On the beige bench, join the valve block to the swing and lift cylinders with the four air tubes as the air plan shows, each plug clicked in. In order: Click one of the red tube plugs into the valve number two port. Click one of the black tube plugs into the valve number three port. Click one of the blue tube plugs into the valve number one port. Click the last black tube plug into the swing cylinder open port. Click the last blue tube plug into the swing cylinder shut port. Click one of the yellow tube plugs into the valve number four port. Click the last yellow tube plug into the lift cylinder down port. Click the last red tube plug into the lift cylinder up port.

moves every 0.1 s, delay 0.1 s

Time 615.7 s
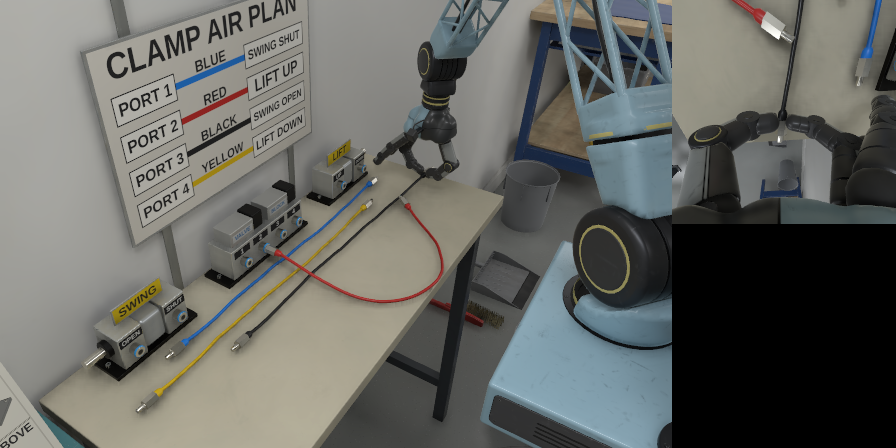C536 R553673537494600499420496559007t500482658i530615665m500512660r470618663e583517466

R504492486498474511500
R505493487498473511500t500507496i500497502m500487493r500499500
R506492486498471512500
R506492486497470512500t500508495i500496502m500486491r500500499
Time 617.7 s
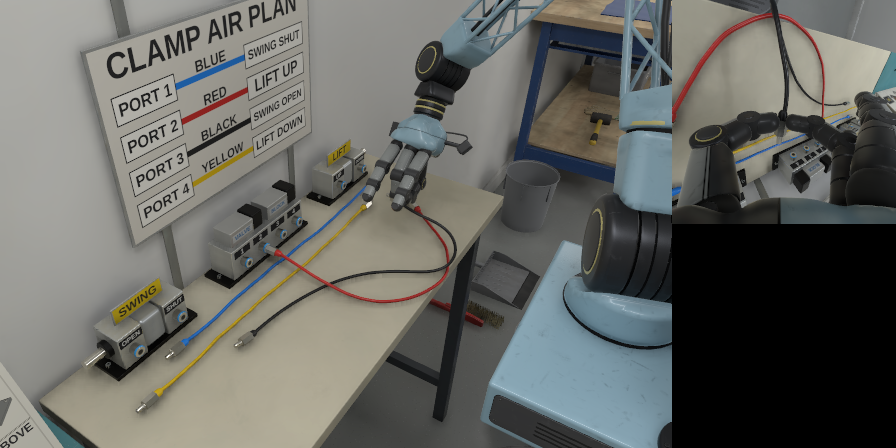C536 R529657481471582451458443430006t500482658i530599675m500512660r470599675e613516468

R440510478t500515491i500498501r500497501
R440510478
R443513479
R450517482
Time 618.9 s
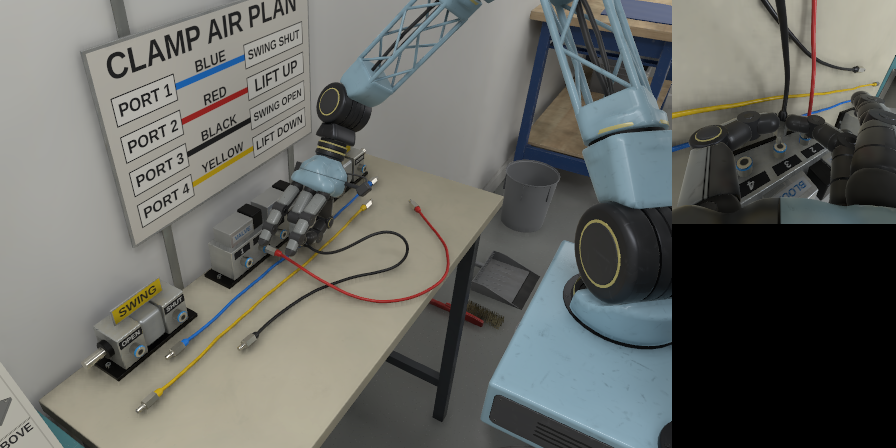C536 R484673469471582450458442430006t500482658i530595676m500512660r470595676e582533484

hold
hold
hold
hold
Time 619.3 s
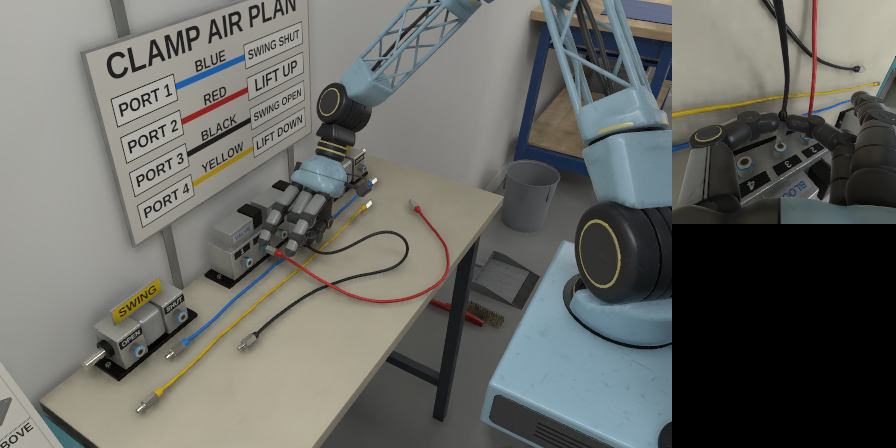C536 R484673469471582451458443430006t500482658i530595676m500512660r470595676e582533484

hold
hold
hold
R499500501
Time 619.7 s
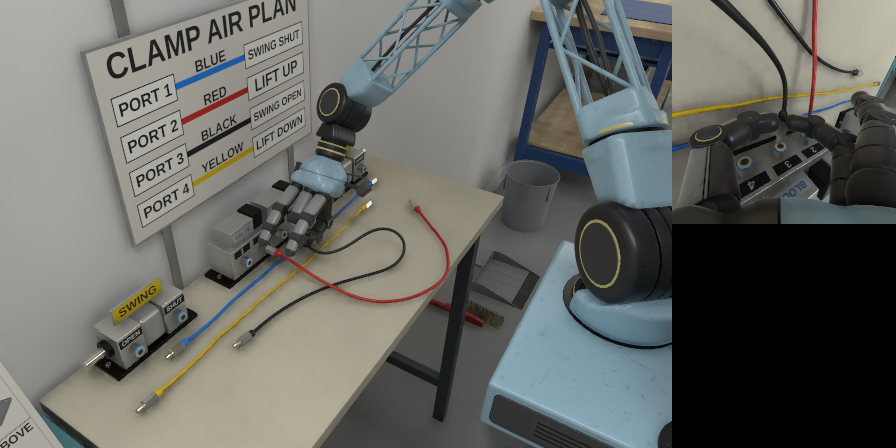C536 R484673469471582451458443430006t500482658i530595676m500512660r470595676e582533484

R497500502500499500500
R495499503500498500500
R495500503
R496500502
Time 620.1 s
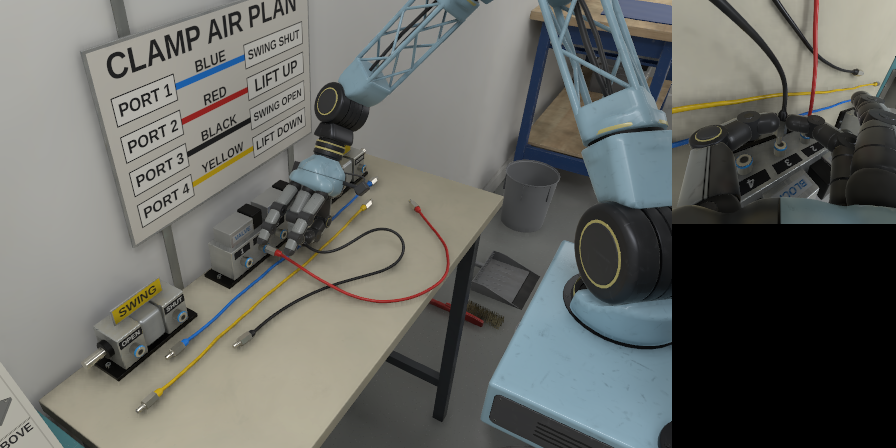C536 R483673469472582450459443429006t500482658i530595676m500512660r470595676e581533485

R497501501
R496501501
R496502501
R496501502
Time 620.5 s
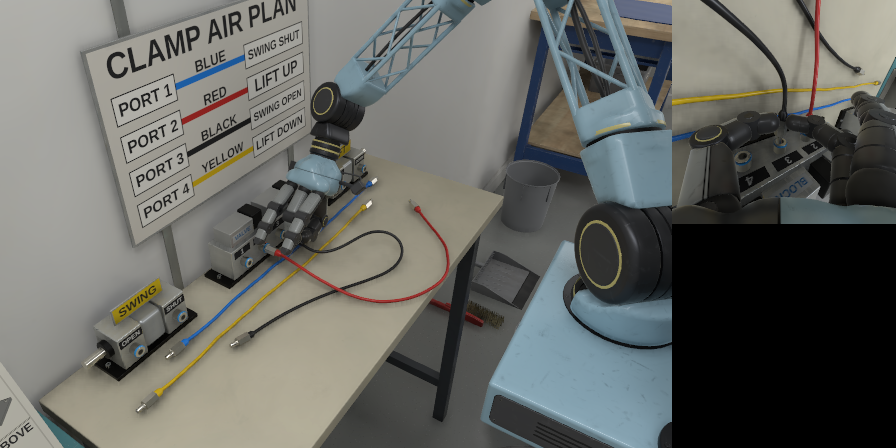C536 R481673470472582450459443429006t500482658i530595676m500512660r470595676e580534485

R495499504
Ri500499500m500475482
hold
hold
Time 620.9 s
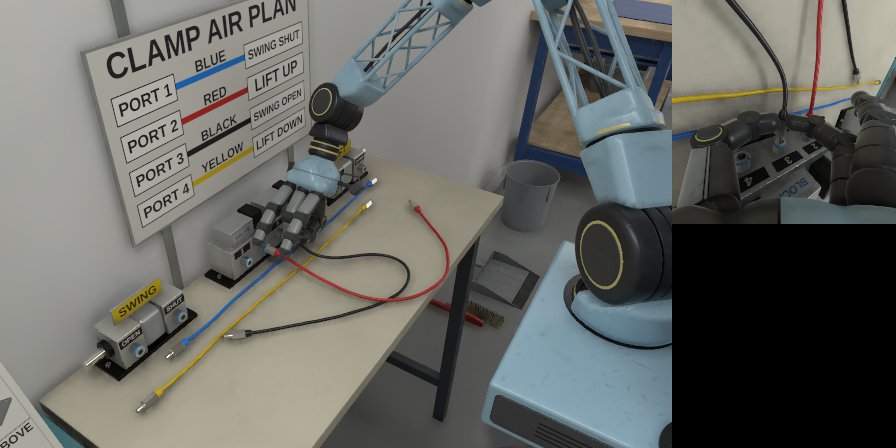C536 R481673470472582450459442429006t500483658i530595676m500512661r470595676e580535485

hold
hold
hold
hold
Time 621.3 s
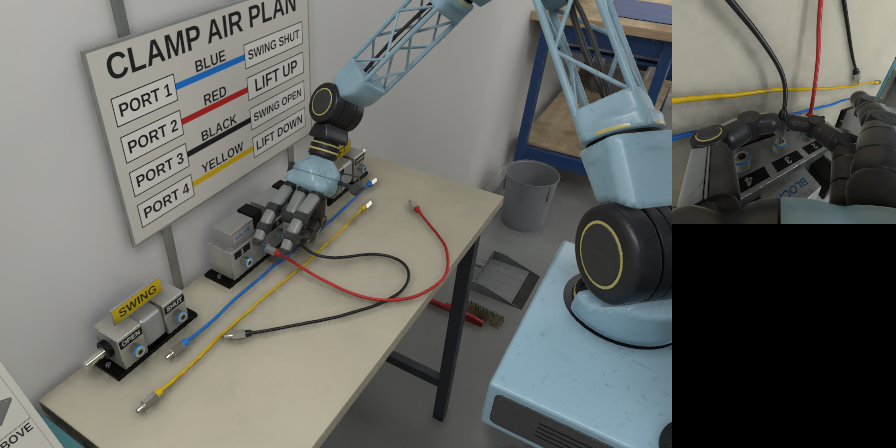C536 R481673470472582450459442429006t500483658i530594676m500512661r470595676e580535485

R499499501
R502499499
R502499498500498499500
R501500498500497499500
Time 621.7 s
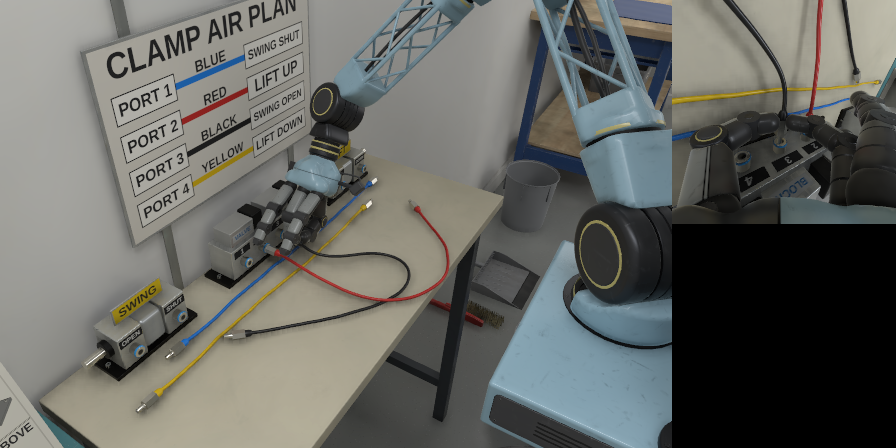C536 R481673470472582450459443429006t500483658i530594676m500512660r470595676e580534485

R498500500
R496500502
R496499503
R496500503
